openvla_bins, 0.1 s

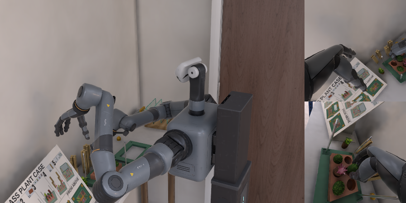R -239 283 1739, 3 92 39, -85 23 -47, 26, tips 16 26 123, 26 69 124, 6 67 125, -14 43 57. L -309 128 1465, 3 92 40, 88 17 -44, 96, tips 17 13 122, 29 -106 123, 6 -107 125, -18 -107 121. Camera 1015, -3 -92 -39

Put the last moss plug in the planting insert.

128 132 130 128 129 128 29 128 128 128 128 128 128 128 128 128 128 128 128 128 128 128 128 128 128 255 128 128 128 128 128 128 128 128 128 128 128 128
